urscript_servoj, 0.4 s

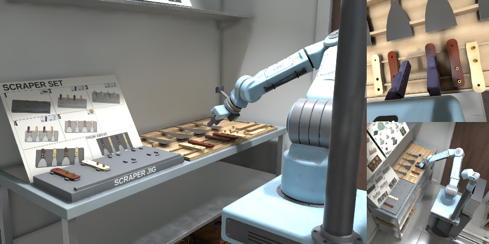R joints 85 62 71 119 73 -29 65, 542 -272 84, 71 1 -71, 0 -100 -1, 32. Torso joints 523. Base. Camera -248 843 363, 64 -74 -20, -76 -65 0
servoj([1.4870, 1.0817, 1.2390, 2.0746, 1.2794, -0.5012, 1.1311])
rq_move(143)
set_torso([0.523])
set_base([0.000, 0.000, 0.0000])

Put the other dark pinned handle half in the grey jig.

servoj([1.4983, 1.0662, 1.0875, 1.9412, 1.4388, -0.2852, 0.7861])
set_base([0.000, 0.000, -0.0001])
